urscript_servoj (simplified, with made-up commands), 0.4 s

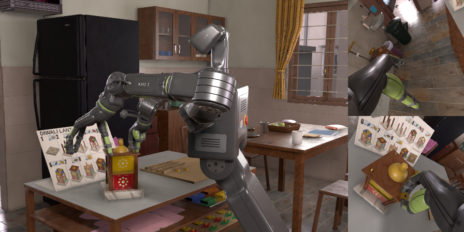R joints 100 35 -106 126 64 -102 134, 420 -161 209, 1 2 -100, 71 -71 -1, 16, tips 15 31 124, 23 60 125, 6 63 125, -10 42 56, -22 42 51. L joints 57 119 -46 135 96 -55 26, 314 400 325, 0 0 -100, -100 0 0, 96, tips 15 12 123, 21 -106 124, 4 -106 125, -13 -107 122, -28 -104 102. Torso joints 449. Base. Camera -274 1419 574, 31 -94 -12, -95 -31 1
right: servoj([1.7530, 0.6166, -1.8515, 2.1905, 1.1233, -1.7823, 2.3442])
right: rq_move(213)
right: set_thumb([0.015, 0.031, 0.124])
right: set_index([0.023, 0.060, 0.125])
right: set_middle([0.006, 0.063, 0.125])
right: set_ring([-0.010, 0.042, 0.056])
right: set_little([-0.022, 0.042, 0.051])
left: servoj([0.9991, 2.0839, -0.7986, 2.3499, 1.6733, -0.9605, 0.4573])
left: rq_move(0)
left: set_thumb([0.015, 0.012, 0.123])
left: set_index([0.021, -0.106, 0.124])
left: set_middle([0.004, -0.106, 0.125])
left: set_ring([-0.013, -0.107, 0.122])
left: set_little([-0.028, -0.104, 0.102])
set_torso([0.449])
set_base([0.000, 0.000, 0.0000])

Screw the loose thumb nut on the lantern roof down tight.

right: servoj([1.9361, 0.3715, -2.0775, 1.8707, 1.6730, -1.7570, 2.9387])
right: rq_move(251)
right: set_thumb([0.017, 0.044, 0.120])
right: set_index([0.022, 0.055, 0.123])
right: set_middle([0.006, 0.055, 0.121])
right: set_ring([-0.011, 0.043, 0.056])
right: set_little([-0.021, 0.042, 0.051])
left: servoj([0.9999, 2.0838, -0.7943, 2.3521, 1.6748, -0.9634, 0.4600])
set_base([0.000, 0.000, -0.0001])
